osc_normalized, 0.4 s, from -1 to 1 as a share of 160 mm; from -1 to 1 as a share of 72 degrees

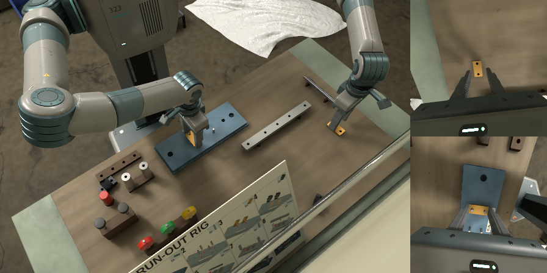R 450 14 46, 0 0 -100, -99 -16 0, 55. L 626 456 59, 0 -1 -100, 24 -97 0, 46. Base. Camera 959 -162 977, -46 20 -87, 45 89 -4

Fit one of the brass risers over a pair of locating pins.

[0.002, -0.001, 0.061, 0.000, 0.000, 0.000, -0.12, 0.010, 0.015, -0.133, -0.002, 0.002, -0.027, 0.28, 0.000, 0.000, 0.000]
